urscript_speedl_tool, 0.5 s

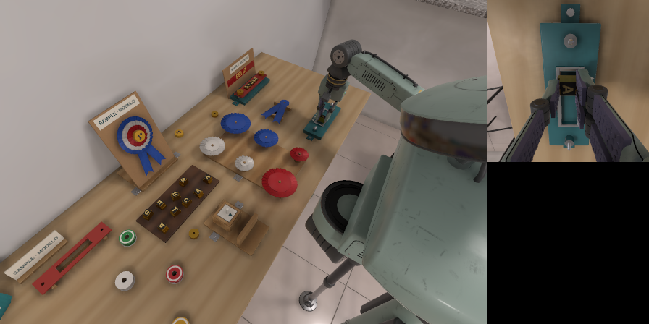R 332 665 773, 0 100 0, -84 0 55, 19. Base. Camera 1586, 3 78 63, 100 -4 0

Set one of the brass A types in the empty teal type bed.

speedl(in_tool([0.003, 0.005, 0.010, 0.00, 0.00, 0.00]), a=5)
rq_move(227)
set_base([0.000, 0.000, 0.000])
